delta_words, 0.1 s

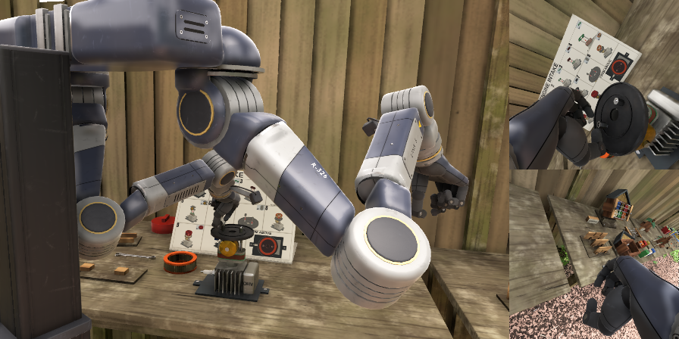R 341 222 735, 0 100 0, 86 0 51, 11, tips 17 29 107, 18 66 108, 6 44 74, -10 40 66, -21 39 59. L -80 350 1046, -29 93 25, -38 13 -92, 11, tips 17 -29 107, 17 -65 108, 7 -43 74, -10 -42 63, -22 -39 59. Base. Camera 533, 1 18 98, 100 -3 0

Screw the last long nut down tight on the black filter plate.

R right 0 tipaway 0 open 1t499500500i500500500m500500500r500500500l500500500 L left 5 up 31 near 6 tipnear 3 tipright 3 open 1t500500500i500500500m500500500r500500501l500500500 B500500500
